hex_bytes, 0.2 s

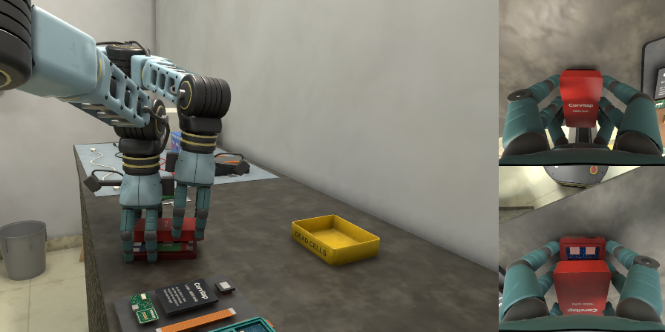R -170 299 602, 0 100 0, -14 0 99, 61, tips 19 -37 130, 19 40 131, -19 40 131, -19 -38 131. L -95 260 611, -10 99 -2, 14 0 -99, 51, tips 19 32 130, 19 -35 131, -19 -35 131, -19 32 131. Base. Camera 1178, 1 24 97, 100 -5 0

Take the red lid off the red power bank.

80080080080080080057280078C80180086780080086680080078E80093A79C78C800800800AD5800800800800800800800800800800800800800800800
